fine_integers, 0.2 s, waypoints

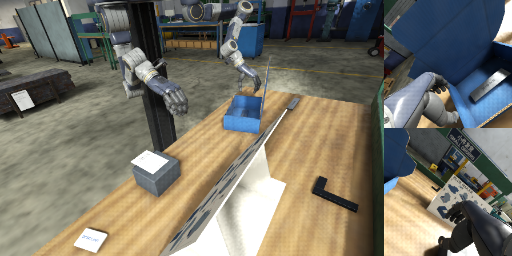R 481 -203 204, 25 7 -97, 93 25 26, 45, tips 15 17 124, 21 77 125, 4 77 125, -12 77 121, -28 80 109. L 403 293 114, 1 -1 -100, -90 -43 0, 59, tips 15 -10 124, 21 -83 126, 4 -84 125, -13 -84 122, -27 -86 109. Base. Camera 1028 -530 521, -70 49 -53, 61 79 -8
48053,-20255,20358,17995,23537,3091,4525,1507,1655,12422,2124,7651,12542,375,7709,12514,-1207,7687,12142,-2763,7978,10878,40307,29321,11413,26588,-16689,163,5888,1462,-966,12430,2095,-8349,12554,372,-8358,12522,-1296,-8432,12159,-2728,-8616,10931,0,0,0

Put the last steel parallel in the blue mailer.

48063,-20282,20333,17994,23533,3088,4528,1485,1624,12400,2103,7662,12540,378,7715,12510,-1204,7695,12139,-2767,7981,10875,37827,33970,11842,26260,-17128,27,5898,1470,-945,12421,2048,-8337,12542,377,-8314,12572,-1294,-8449,12160,-2739,-8649,10876,-3,-7,-2
